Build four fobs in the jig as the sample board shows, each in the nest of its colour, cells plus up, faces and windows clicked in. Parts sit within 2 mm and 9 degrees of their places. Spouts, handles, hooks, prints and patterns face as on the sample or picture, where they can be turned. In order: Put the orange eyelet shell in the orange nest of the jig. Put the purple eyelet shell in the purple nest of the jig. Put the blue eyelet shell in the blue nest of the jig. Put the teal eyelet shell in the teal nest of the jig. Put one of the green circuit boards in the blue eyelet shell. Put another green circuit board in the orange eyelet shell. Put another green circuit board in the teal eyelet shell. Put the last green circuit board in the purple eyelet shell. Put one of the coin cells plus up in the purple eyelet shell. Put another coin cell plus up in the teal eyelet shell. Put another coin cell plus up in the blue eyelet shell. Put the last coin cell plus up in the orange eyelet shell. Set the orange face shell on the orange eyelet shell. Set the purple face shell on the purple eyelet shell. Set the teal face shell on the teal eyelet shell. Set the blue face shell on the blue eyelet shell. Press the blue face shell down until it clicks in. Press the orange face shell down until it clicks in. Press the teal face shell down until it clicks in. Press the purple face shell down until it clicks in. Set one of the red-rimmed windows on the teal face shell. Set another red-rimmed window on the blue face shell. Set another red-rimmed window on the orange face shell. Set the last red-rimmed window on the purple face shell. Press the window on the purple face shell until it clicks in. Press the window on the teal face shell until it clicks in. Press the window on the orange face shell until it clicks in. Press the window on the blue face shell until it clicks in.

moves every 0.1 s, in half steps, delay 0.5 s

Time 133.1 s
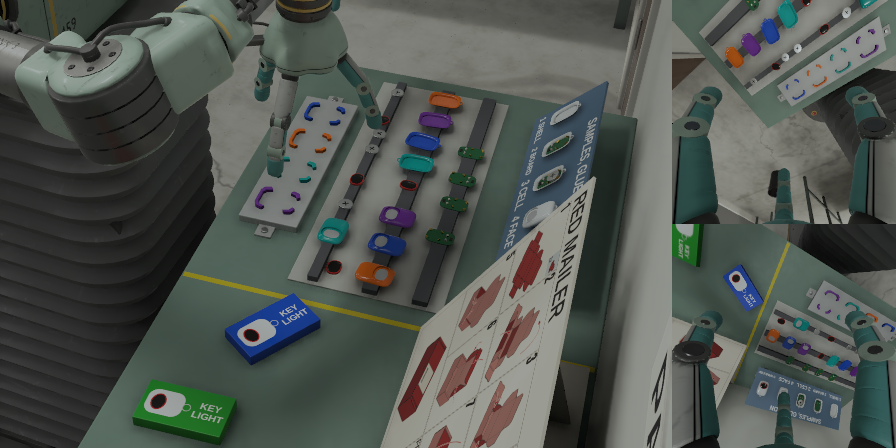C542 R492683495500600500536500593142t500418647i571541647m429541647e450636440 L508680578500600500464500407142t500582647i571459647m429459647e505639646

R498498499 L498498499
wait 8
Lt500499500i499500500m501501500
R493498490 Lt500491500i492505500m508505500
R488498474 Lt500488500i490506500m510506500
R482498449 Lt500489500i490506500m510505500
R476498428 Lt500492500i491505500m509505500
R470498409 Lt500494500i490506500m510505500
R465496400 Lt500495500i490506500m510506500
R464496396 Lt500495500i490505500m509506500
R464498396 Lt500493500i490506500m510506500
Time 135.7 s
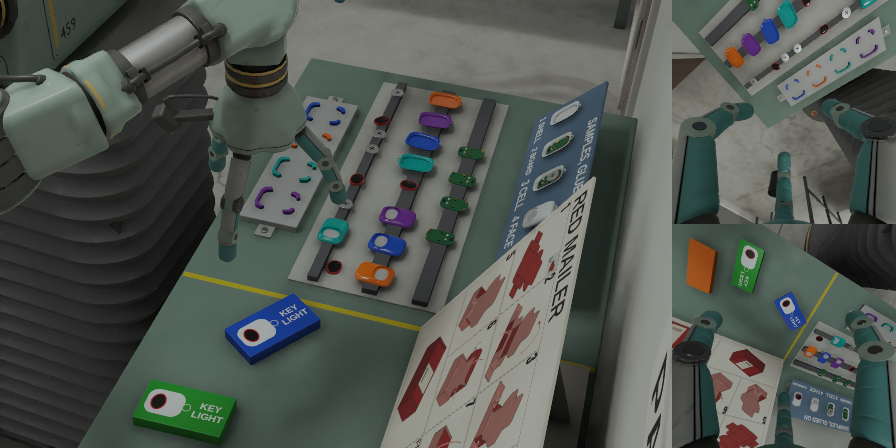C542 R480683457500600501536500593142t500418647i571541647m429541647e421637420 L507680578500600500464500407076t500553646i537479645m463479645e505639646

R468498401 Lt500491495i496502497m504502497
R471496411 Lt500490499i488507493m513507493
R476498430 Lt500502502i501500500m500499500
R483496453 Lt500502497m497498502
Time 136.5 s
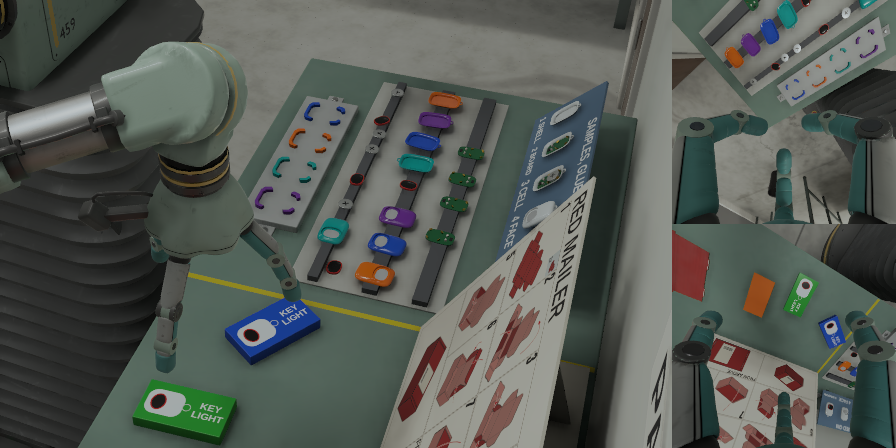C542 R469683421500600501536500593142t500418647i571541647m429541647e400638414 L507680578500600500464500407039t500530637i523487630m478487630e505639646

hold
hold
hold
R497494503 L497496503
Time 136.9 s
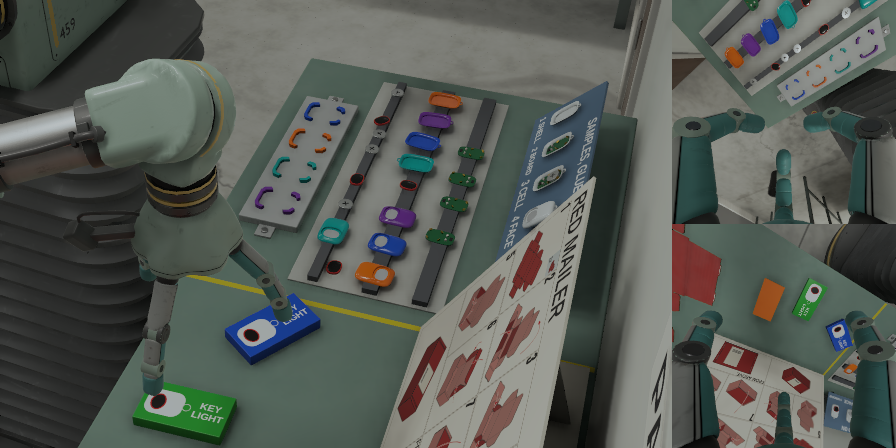C542 R468683419500600500536500593142t500418647i571541647m429541647e399639414 L507680578500600500464500407047t500532633i527484632m473484633e505639646

hold
R497494503
L497496503
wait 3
L502502499500498500500
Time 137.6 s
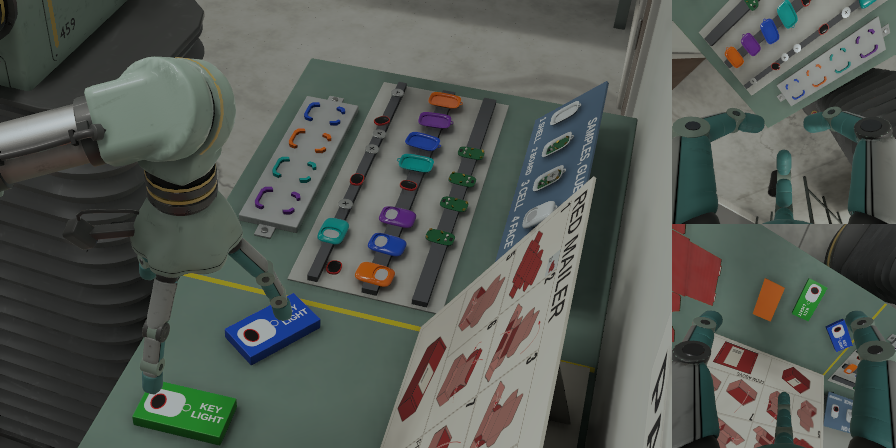C542 R468683419500600500536500593142t500418647i571541647m429541647e399638414 L507680578500600500464500407047t500532633i527484632m473484633e505639646

L515516489498488501500
L542544473498472501500
L571578458497454503500e526540461
L594612451499440502500e530552453
L599636453500434500500e528560454
L589640464501436498500e525564453
L570622476503448495500e519560461
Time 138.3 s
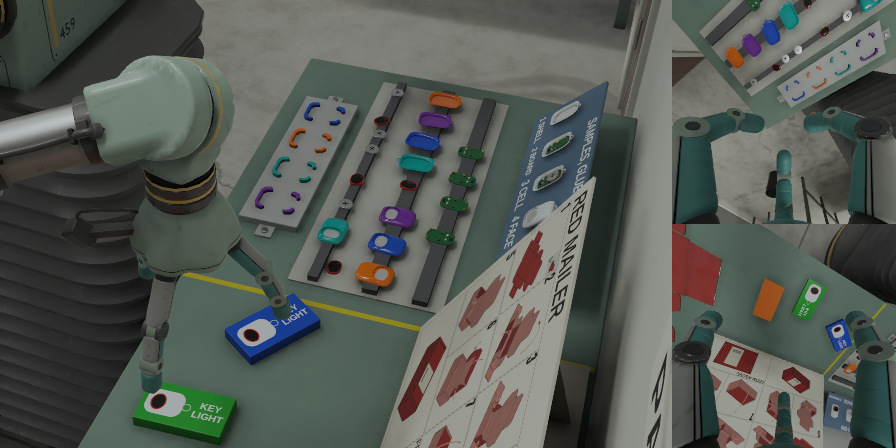C542 R468683419500600500536500593142t500418647i571541647m429541647e399638414 L510682576499600499470499404047t500532633i527484632m473484633e506641645

L545582488503464495500e512540471
L520542496
hold
hold
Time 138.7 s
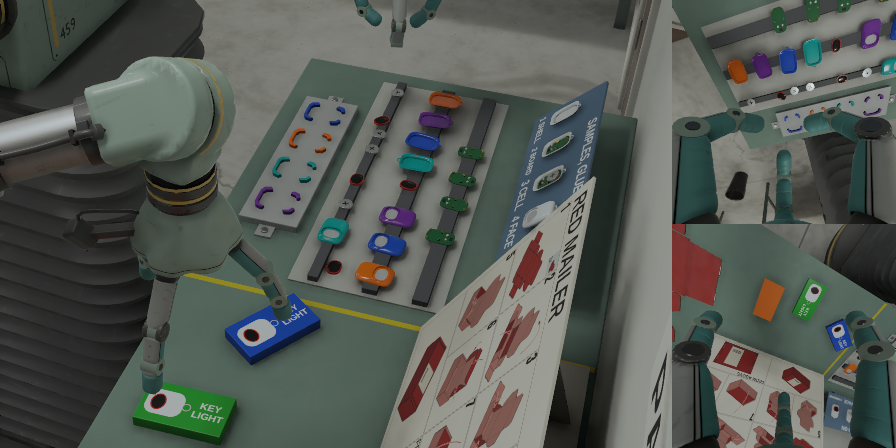C542 R468683419500600500536500593142t500418647i571541647m429541647e399638414 L526704568498600499507499400047t500532633i527484632m473484633e510650637

L499498502
hold
hold
L499498504500498500500
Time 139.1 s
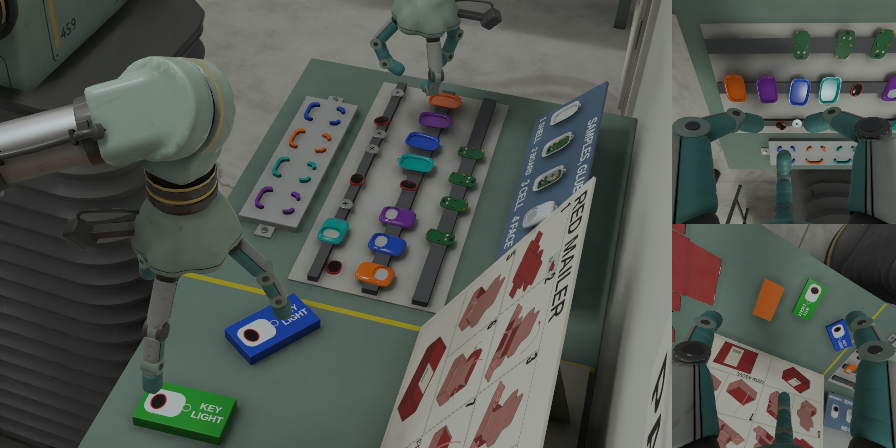C542 R468683419500600500536500593142t500418647i571541647m429541647e399638414 L532715566500600500522500403047t500532633i527484632m473484633e512655634

L504498511498492501500
L511504522498482501500
L525524542498466501500
L537548560500452500500
L545568572500442500500
L545576572500440500500
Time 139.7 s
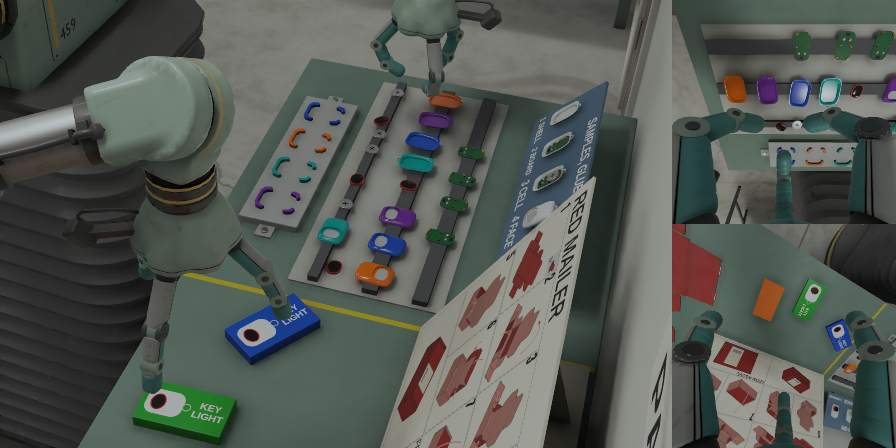C542 R468683419500600500536500593142t500418647i571541647m429541647e399638414 L532715566500600500523500403047t500532633i527484632m473484633e512656634

L535570560500450500500
L524558545500464500500
L511534524
L505516511
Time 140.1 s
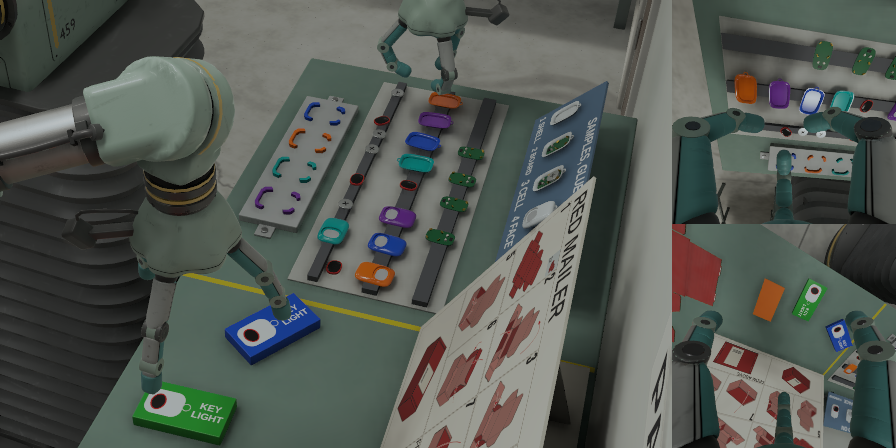C542 R468683419500600500536500593142t500418647i571541647m429541647e399638414 L537720574500600500543500410047t500532633i527484632m473484633e509660640

hold
L498498501
hold
hold
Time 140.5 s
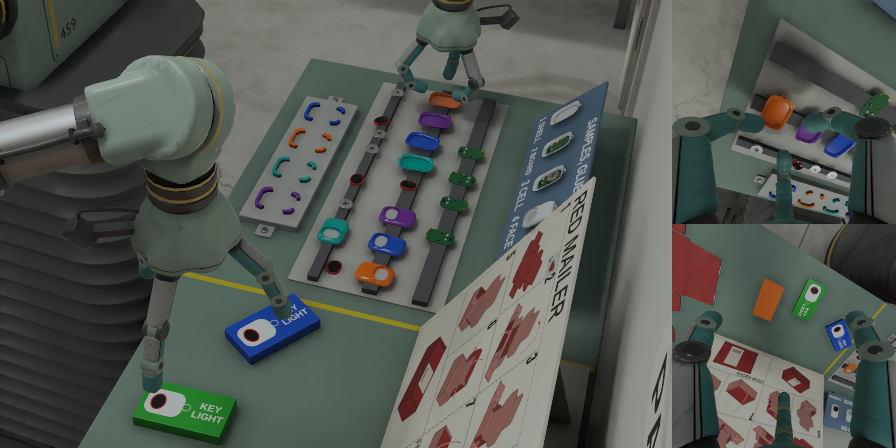C542 R468683419500600500536500593142t500418647i571541647m429541647e399638414 L543732583499600500566500425047t500532633i527484632m473484633e507667644

hold
L498504501
L498510501502498499500
L498516501
L498516501
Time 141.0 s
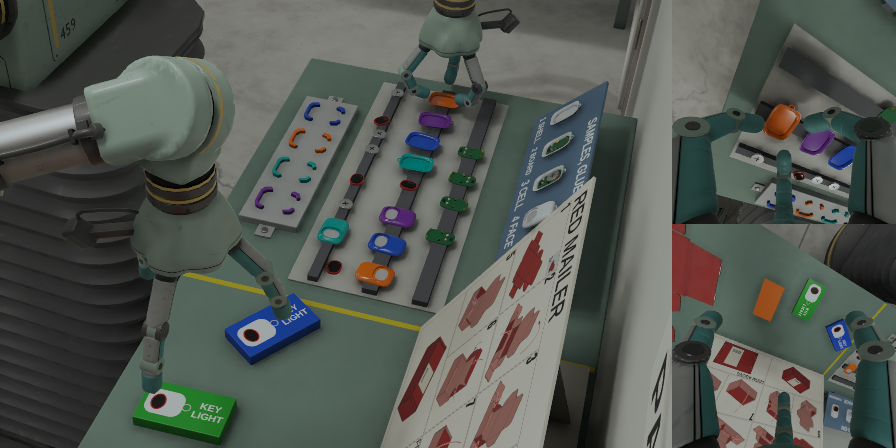C542 R468683419500600500536500593142t500418647i571541647m429541647e399638414 L543733584499600500567500426047t500532633i527484632m473484633e507667644

L498514501
L498508501
L498504501
hold
hold
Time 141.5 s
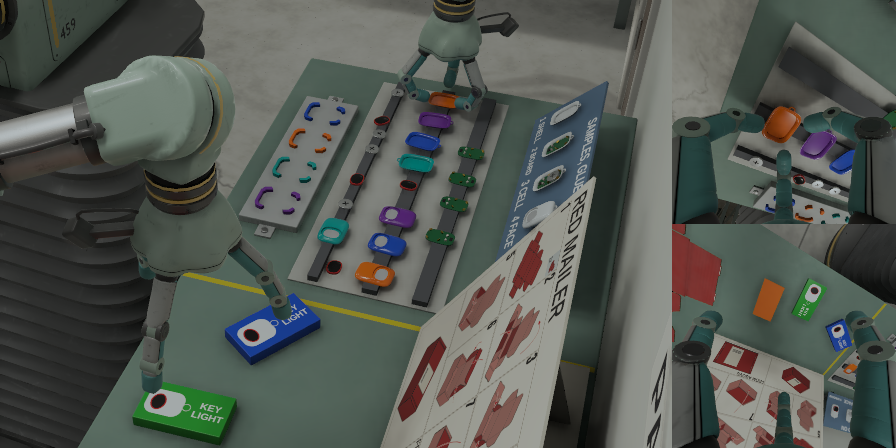C542 R468683419500600500536500593142t500418647i571541647m429541647e399638414 L543736584500600500568501427047t500532633i527484632m473484633e507668644

hold
Lt500497500i497502500m504502500
Lt500496500i496502500m505503500
hold
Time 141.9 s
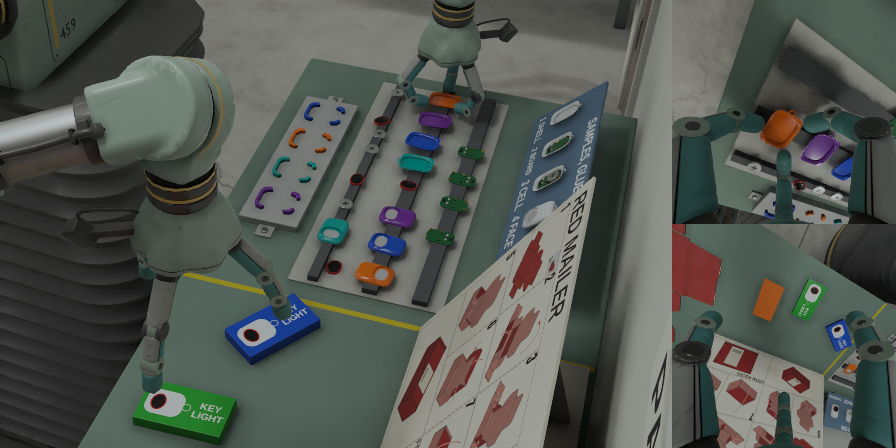C542 R468683419500600500536500593142t500418647i571541647m429541647e399638414 L543737584500600500568501427047t500532633i527484632m473484633e507669643

Lt500495500i496502501m505503500
Lt500497500i500500501m501500500
Lt500497499i497502499m503501498
Lt500496498i495503497m505502497
L499496502
L499492502t500497498
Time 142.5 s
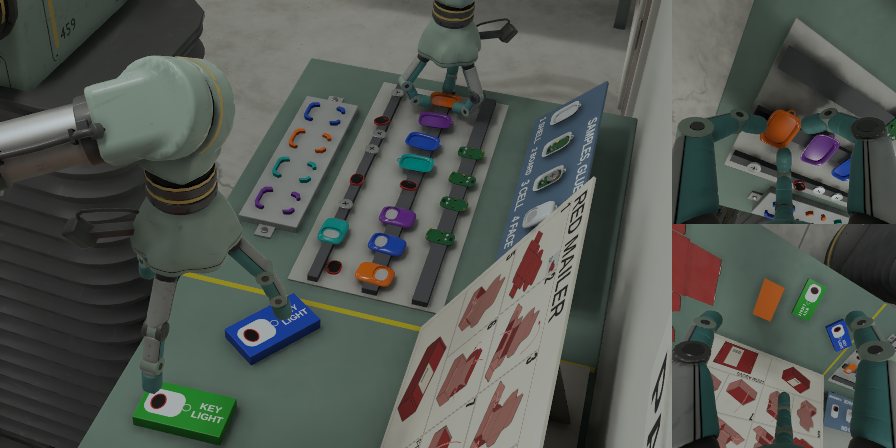C542 R468683419500600500536500593142t500418647i571541647m429541647e399638414 L543737584500600500568501427039t500528633i524486632m477487633e507669643

L499486502498502499500
L498480501
L500476500
L498476501500500500500
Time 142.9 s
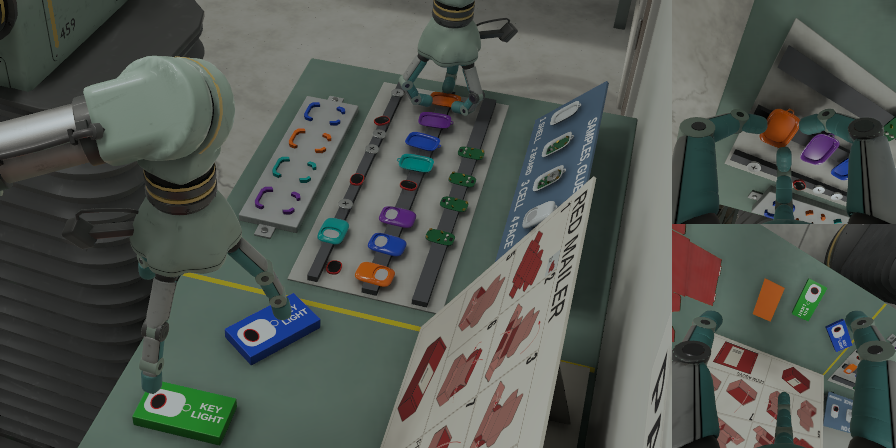C542 R468683419500600500536500593142t500418647i571541647m429541647e399638414 L543737584500600501568501427038t500527633i525486633m478487632e507669643

L498484501
hold
L498496501
hold
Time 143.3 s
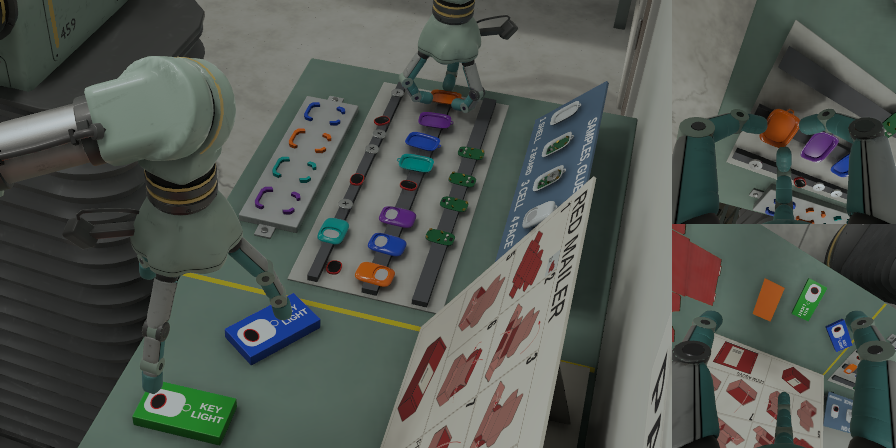C542 R468683419500600500536500593142t500418647i571541647m429541647e399638414 L543735584500600500567500426038t500527633i525486633m478487632e507668644

hold
L484490495
L466484483
L434482468
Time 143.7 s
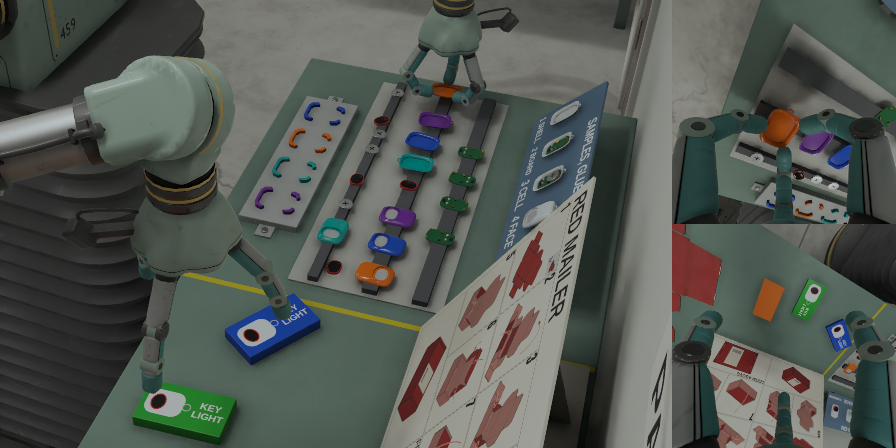C542 R468683419500600500536500593142t500418647i571541647m429541647e399638414 L543733584500600500568500426038t500527633i525486633m478487632e507667644

L406486453
L382492442500502500500m504501498
L371496435
L364498431
L364502431500502500500
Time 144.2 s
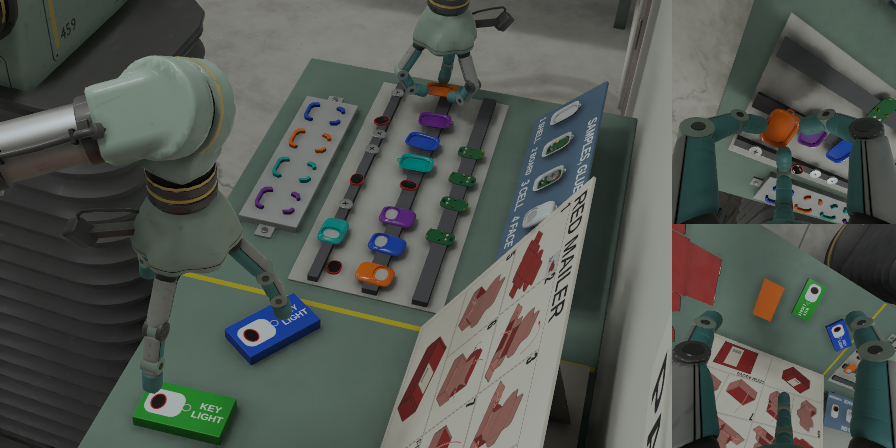C542 R468683419500600500536500593142t500418647i571541647m429541647e399638414 L539731581500600500568500426038t500527633i525486633m478487632e507666644

L368506436
L379508441501504502500
L404514454
L434518468
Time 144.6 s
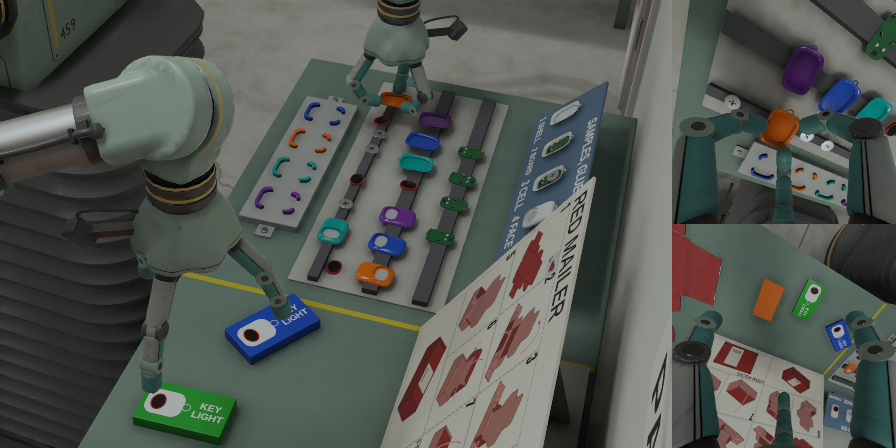C542 R468683419500600500536500593142t500418647i571541647m429541647e399638414 L514730569501600500567500426038t500527633i525486633m478487632e508668640

L464520484498500501500
R499496504 L484520495
L494516502
L499512502
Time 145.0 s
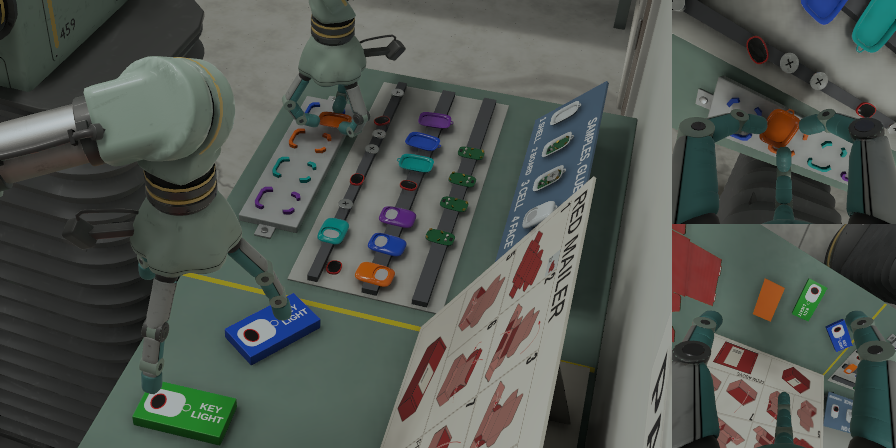C542 R468683419500600500536500593142t500418647i571541647m429541647e399638414 L496732559501600501566500424038t500527633i525486633m478487632e512673628

Li494503496m504500499
hold
hold
hold
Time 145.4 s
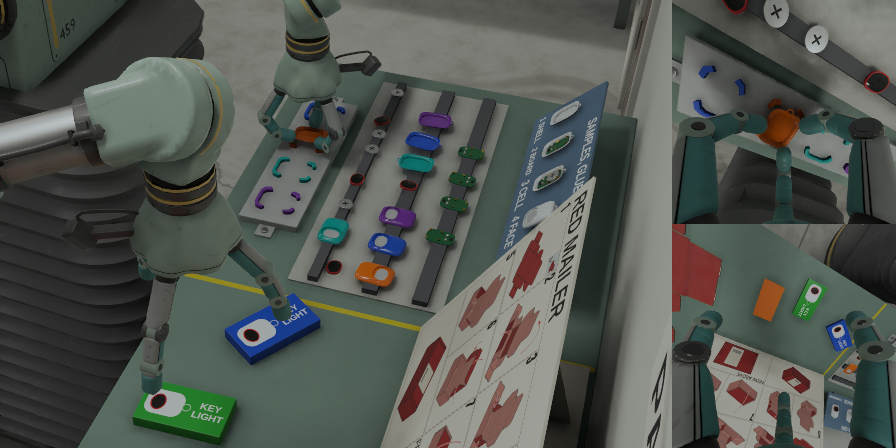C542 R468683419500600500536500593142t500418647i571541647m429541647e399638414 L492736557500600500566500425038t500527633i525486633m478487632e512677624

Lt500499499i497502498m502500499
Lt500500501i500500501m500501500
Lt500502500i501499500m499499500
Lt500503500i503498501m497499500
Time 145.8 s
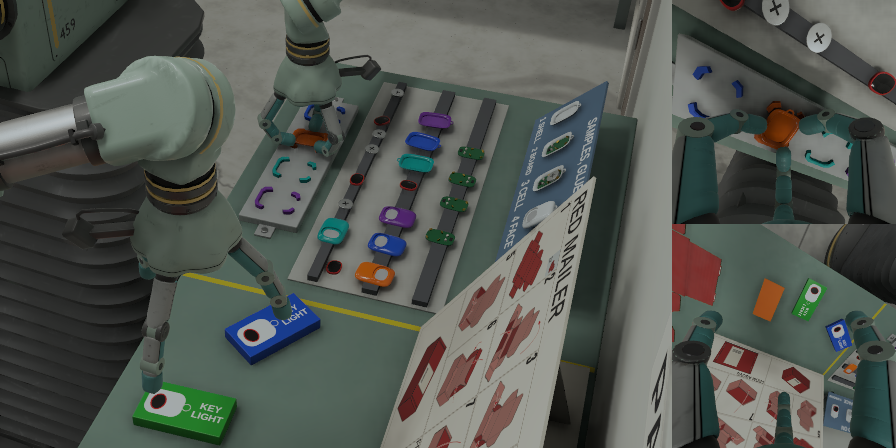C542 R468683419500600500536500593142t500418647i571541647m429541647e399638414 L492737557500600500566500424038t500526632i525485632m478487633e512677624

Lt500505500i504498502m494497500
Li502499500
Li501500500
hold
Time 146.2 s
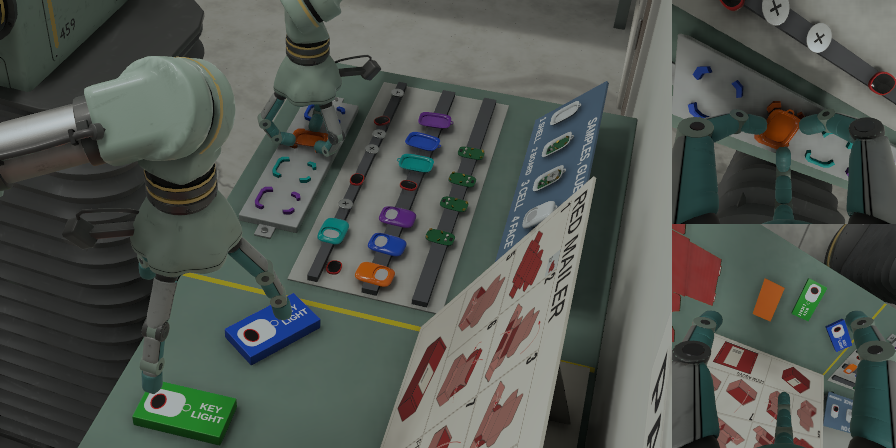C542 R468683419500600500536500593142t500418647i571541647m429541647e399638414 L492737557500600500566500424038t500527633i525485633m478487633e512677624

L499496502
L499492502
L499486502
L499482502
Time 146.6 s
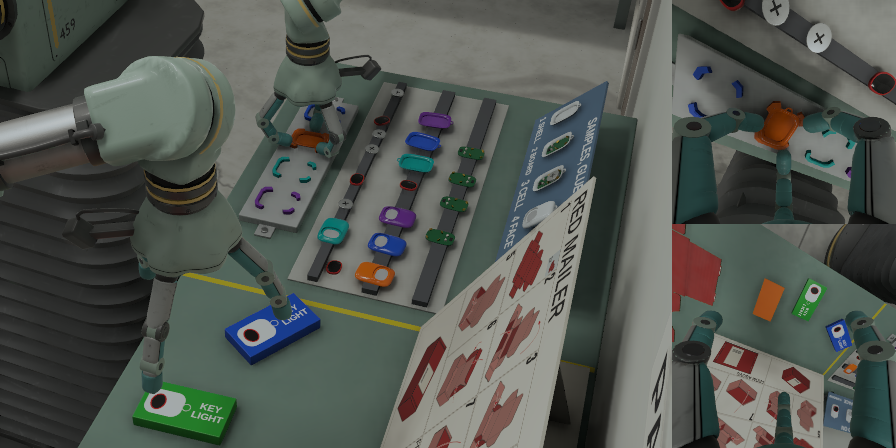C542 R468683419500600500536500593142t500418647i571541647m429541647e399638414 L492737557500600500566500424048t500532633i528484633m472484633e512677624

L507478504
L519476507
L544478514500496500500
L570482523500494500500
L595486530500492500500
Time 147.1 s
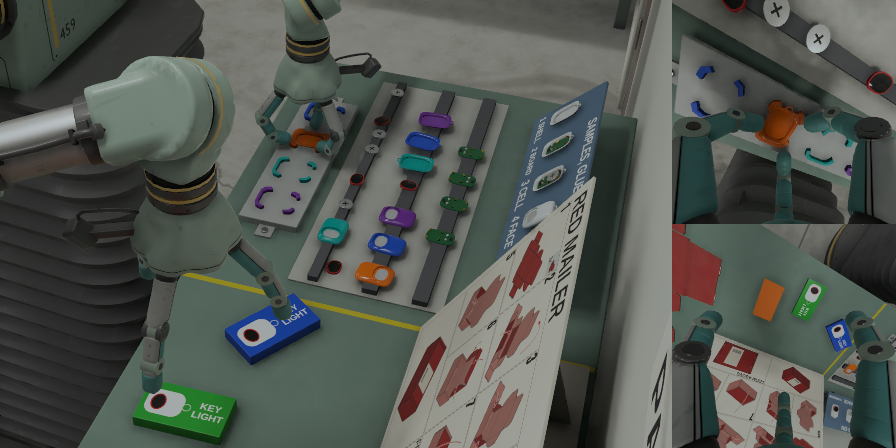C542 R468683419500600500536500593142t500418647i571541647m429541647e399638414 L492735557500600500566500424048t500532633i528484633m472484633e512676624

L611488535500492500500
L620492537500492500500
L622496538499492498500
L620498538499492498500
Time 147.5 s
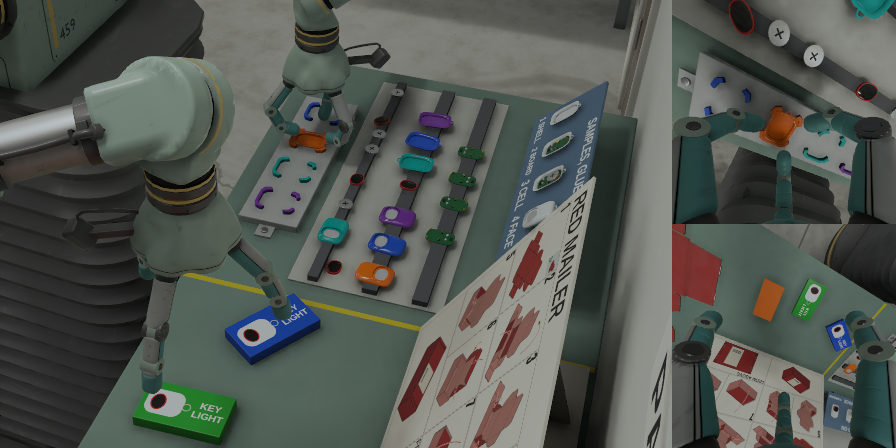C542 R468683419500600500536500593142t500418647i571541647m429541647e399638414 L498732559500600500567500426048t500532633i528484633m472484633e512673628

L613502535499492498500
L595506530500492500500
L570512523
L542512514
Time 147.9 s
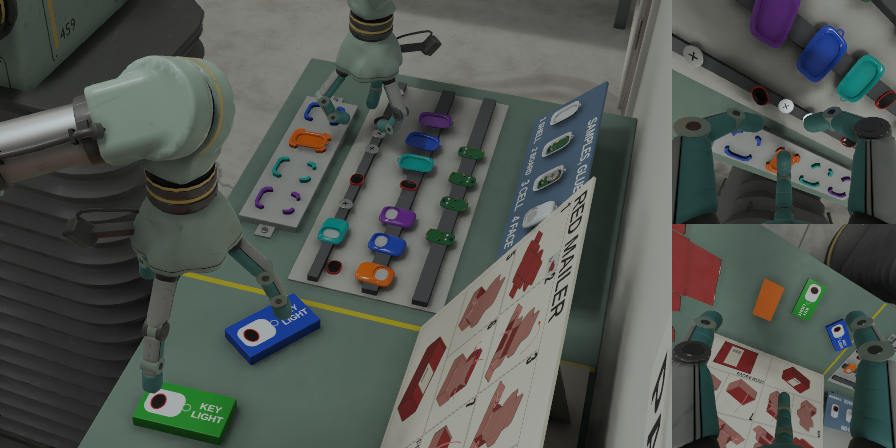C542 R468683419500600500536500593142t500418647i571541647m429541647e399638414 L519731565500600500570500429048t500532633i528484633m472484633e511669635

L521508508
hold
hold
hold
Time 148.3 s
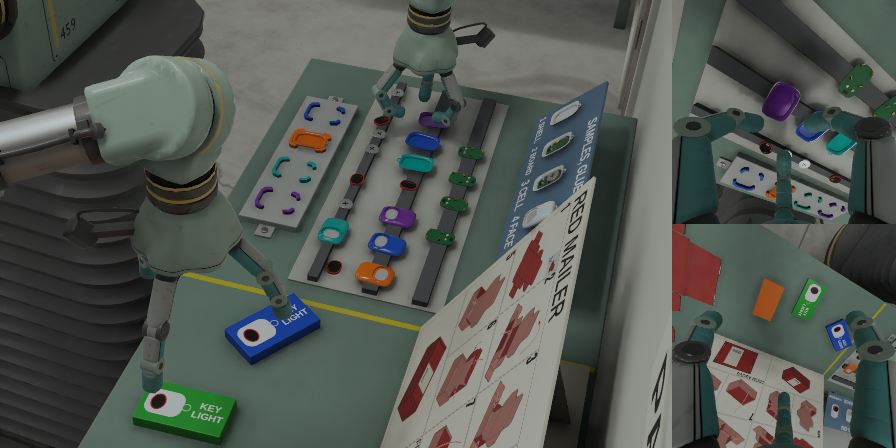C542 R468683419500600500536500593142t500418647i571541647m429541647e399638414 L536732570499600500573501432048t500532633i528484633m472484633e510668635

L496504501
L496510501
L496516501
L498516501
L498514501
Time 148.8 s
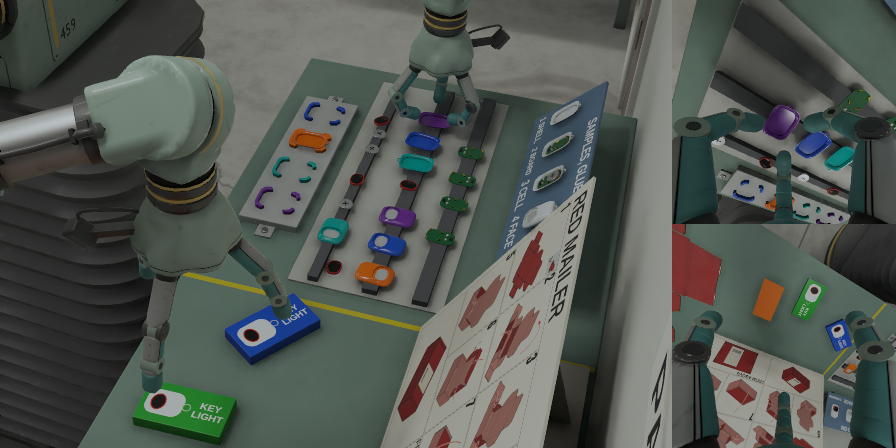C542 R468683419500600500536500593142t500418647i571541647m429541647e399638414 L539733571500600500573500432048t500532633i528484633m472484633e511668635

L498510501499500498500
hold
hold
L499498502
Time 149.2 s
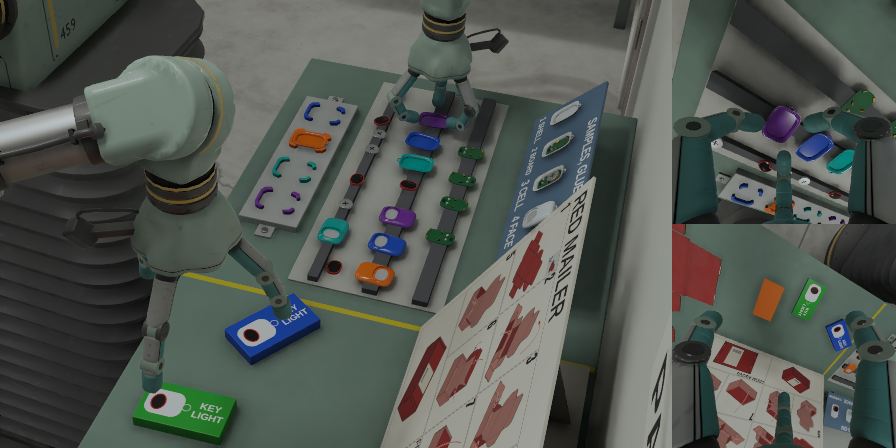C542 R468683419500600500536500593142t500418647i571541647m429541647e399638414 L539736571500600500573500432048t500532633i528484633m472484633e510670635

hold
hold
Lt500496500i496502500m504503500
hold
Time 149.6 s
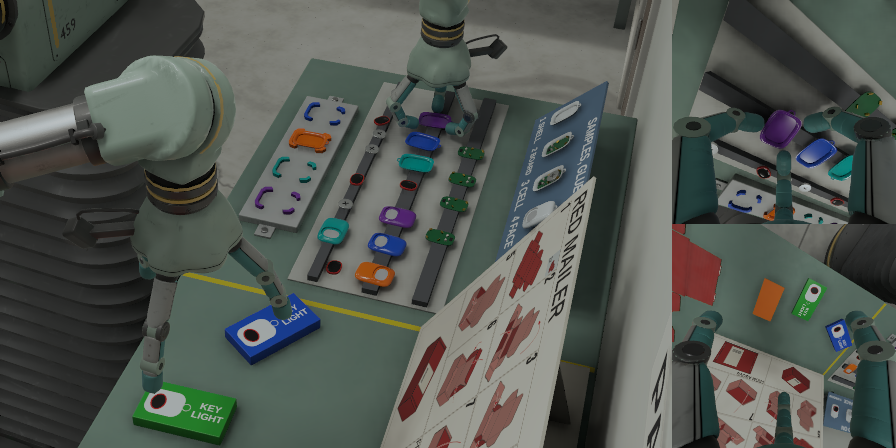C542 R468683419500600500536500593142t500418647i571541647m429541647e399638414 L539737571501600500573500432048t500532633i528484633m472484633e510671635

Lm504503500
Lt500494500i495503500m505502500
Lt500494500i495503500m505502500
Lt500498499i498502498m502501499
Lt500497498i495503497m505502497
Lt500497497i495503496
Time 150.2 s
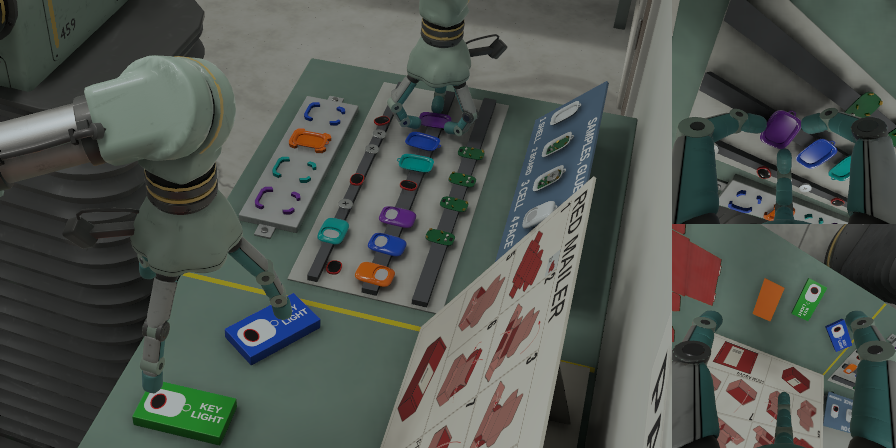C542 R468683419500600500536500593142t500418647i571541647m429541647e399638414 L539737571500600500573500432040t500528633i524486633m476486633e510671635

L498498501t500498498i496502498m503501498
L498494501
L498490501
L499482502
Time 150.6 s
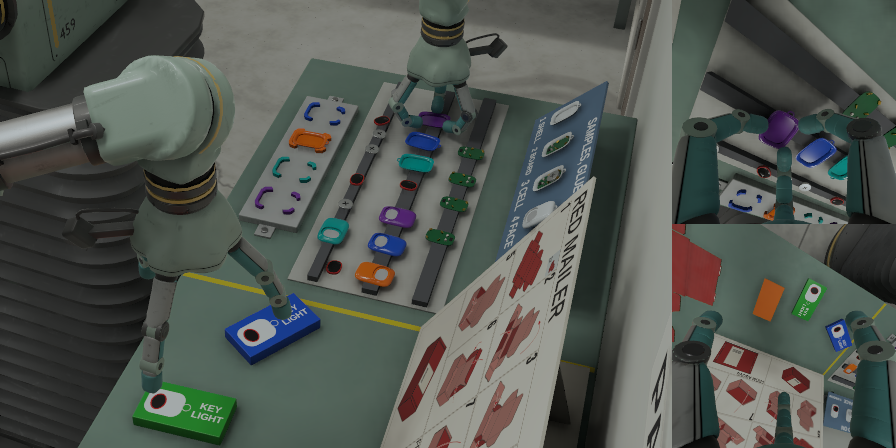C542 R468683419500600500536500593142t500418647i571541647m429541647e399638414 L539737571501600500573500432038t500526633i524486633m477487633e510670635

L499478502
L499476502
L498480501
hold
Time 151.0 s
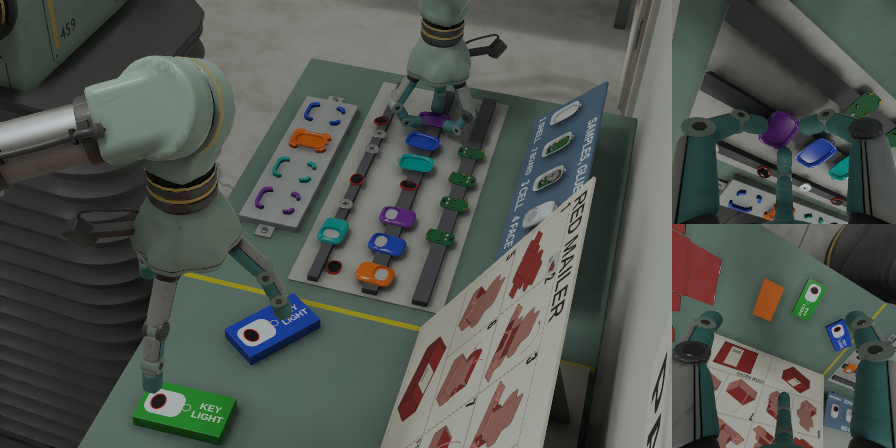C542 R468683419500600500536500593142t500418647i571541647m429541647e399638414 L539737570500600500573500432038t500526632i524486633m477487633e510670635

hold
L499496502
hold
hold
